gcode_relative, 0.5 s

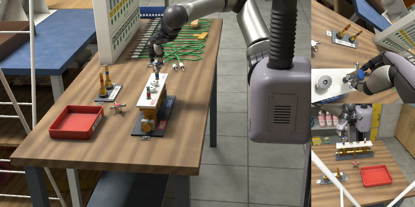R 422 -222 951, 0 0 -100, 69 -72 0, 9, tips 13 24 104, 13 55 105, 5 37 55, -8 34 49. Base. Camera 168 1147 1495, 17 -88 -44, -99 -16 -6

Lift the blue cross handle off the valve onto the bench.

G91 G1 X12.0 Y27.2 Z21.8 A0.0 B0.0 C0.0 S0.0
M100 (middle) 0.0 1.0 -1.5
M100 (ring) 0.0 1.5 -1.7
